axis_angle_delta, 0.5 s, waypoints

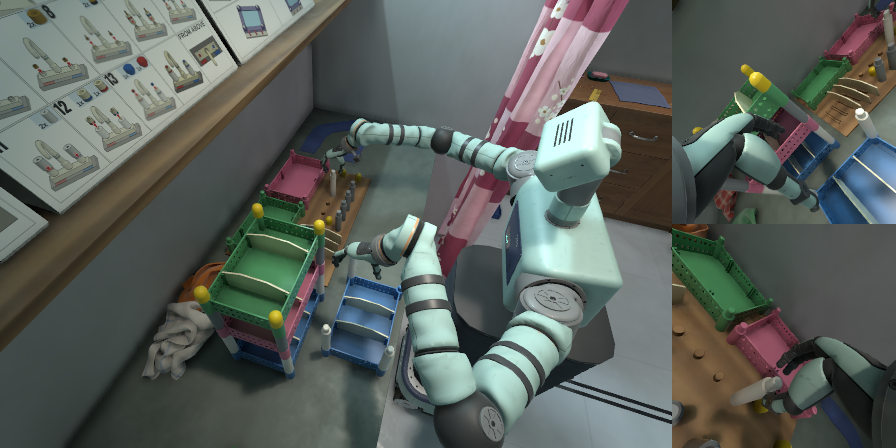R 689 -287 142, 0 0 -100, 100 8 0, 38, tips 13 14 104, 20 64 105, 6 64 105. L 469 211 304, 0 0 -100, -100 8 0, 81, tips 13 10 103, 20 -89 104, 6 -90 105. Base. Camera 412 619 935, 18 -63 -76, -95 -31 3

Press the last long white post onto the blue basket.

right position: 0.0 -0.1 -4.2; gripper: 2.6; thumb: 0.0 0.7 0.0; index: 0.0 -0.6 0.0; middle: 0.0 -0.7 0.0
left position: 0.0 0.0 0.0; rotation: 0.99 -0.16 0.03 0.1; thumb: 0.0 0.0 0.0; index: 0.0 0.0 0.0; middle: 0.0 0.0 0.0
base: 0.0 0.0 0.0
